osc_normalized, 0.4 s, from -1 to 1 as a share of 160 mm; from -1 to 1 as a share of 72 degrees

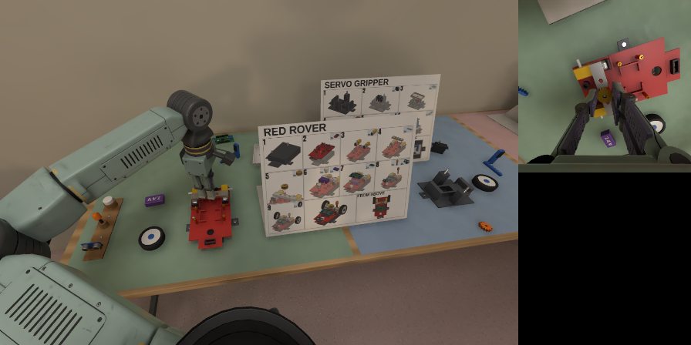R 674 72 88, 1 0 -100, -95 31 0, 23. Base. Head -8 45. Camera 237 -11 573, 70 -10 -71, -14 -99 0

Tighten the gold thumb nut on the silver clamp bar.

[0.001, 0.004, 0.000, 0.002, 0.002, -0.603, 0.82, 0.000, 0.000, 0.000, 0.000, 0.000]
